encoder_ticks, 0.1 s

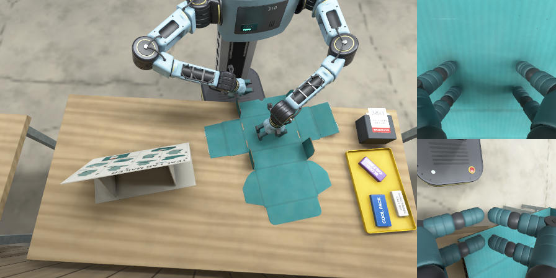R joints 98 59 -115 132 108 -52 -26, 294 -83 829, -23 47 -85, 11 88 46, 3, tips 19 -10 109, 19 9 109, -19 9 109, -19 -9 109. L joints 92 6 -109 70 98 -74 -28, 508 -8 795, 0 0 -100, 0 100 0, 70, tips 19 43 129, 19 -43 129, -19 -42 129, -19 43 129. Torso joints 607. Base. Camera 839 -349 1857, -32 6 -95, 19 98 0
3168,2715,735,3547,3271,1452,1755,3,19,-10,109,19,9,109,-19,9,109,-19,-9,109,3097,2117,813,2842,3168,1211,1730,70,19,43,129,19,-43,129,-19,-42,129,-19,43,129,607,0,0,2048

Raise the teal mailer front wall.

3167,2715,735,3544,3271,1452,1754,3,19,-9,110,19,9,109,-19,10,109,-19,-10,109,3087,2113,807,2834,3164,1220,1729,71,18,42,129,19,-46,130,-19,-45,129,-19,44,129,606,0,0,2048
